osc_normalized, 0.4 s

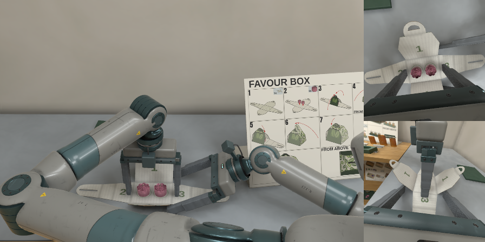R 529 402 16, -12 87 -48, 99 14 0, 128. L 522 461 15, 7 -1 -100, 14 -99 2, 118. Camera -381 216 862, 82 15 -55, 19 -98 2

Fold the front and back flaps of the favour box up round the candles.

[0.000, 0.001, 0.000, 0.010, 0.003, 0.000, -1.00, 0.000, -0.001, -0.009, 0.019, 0.007, -0.009, -0.85]
